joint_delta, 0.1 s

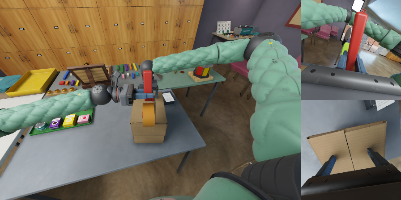R joints 100 47 -111 115 90 -75 -98, 693 -189 246, 0 0 -100, -27 -96 0, 98. L joints 72 39 -83 129 -31 18 119, 494 -141 440, -27 -96 0, -94 27 19, 23. Torso joints 746. Base. Camera 140 -26 751, 70 -22 -68, -31 -95 0

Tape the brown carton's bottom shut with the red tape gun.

R496500498499496504502501 L496490511473504517488477 B500500500
